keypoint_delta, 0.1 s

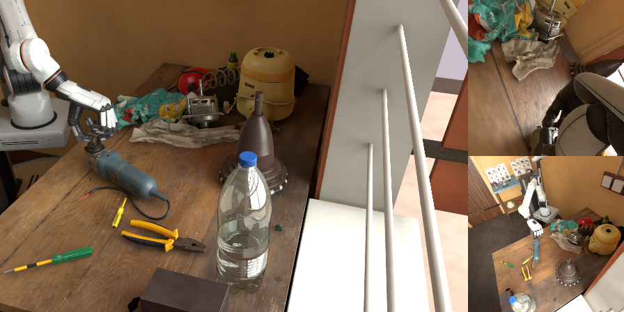R -374 688 1056, 6 96 -27, 97 1 25, 0, tips 24 53 155, 26 76 157, 9 61 105, -14 57 94, -30 55 85. Base. Camera 1511, 2 56 83, 100 -3 0

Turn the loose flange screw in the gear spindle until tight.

R506499502484499501486499491t501507497i501495497m500499495r500500496l501501496 B500500500
